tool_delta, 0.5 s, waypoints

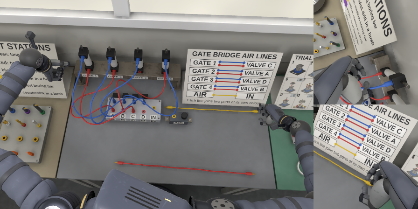R 479 1111 420, -31 95 8, -7 -10 99, 6, tips 18 32 107, 18 63 108, 7 43 74, -10 40 66, -21 39 60. L -384 927 577, 65 65 39, 70 -71 2, 6, tips 17 -32 107, 18 -63 108, 6 -43 74, -10 -40 66, -21 -39 60. Base. Camera 1191, 0 92 40, 100 0 0

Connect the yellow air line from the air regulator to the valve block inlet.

R440537525506512517500t500499500i500500500m500500500r500500500l500500500 L502509491500500500499t500500500i500500500m500500500l500500500
